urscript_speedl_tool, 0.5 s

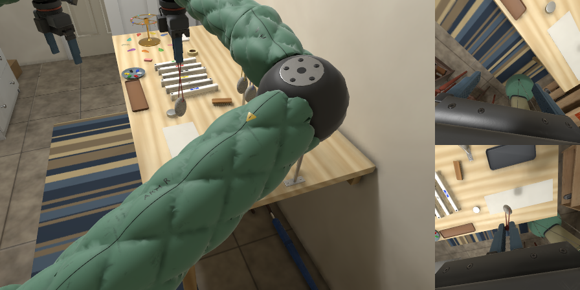R -109 349 767, 0 100 0, 33 0 -94, 10. L -457 370 829, 0 100 0, 81 0 -59, 110. Camera 688, 0 66 75, 100 0 0

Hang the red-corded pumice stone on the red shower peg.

speedl(in_tool([0.248, 0.054, -0.115, 0.00, 0.00, 0.00]), a=5) # right
rq_move(255) # right
speedl(in_tool([0.000, 0.002, 0.000, 0.00, 0.00, 0.00]), a=5) # left
rq_move(0) # left
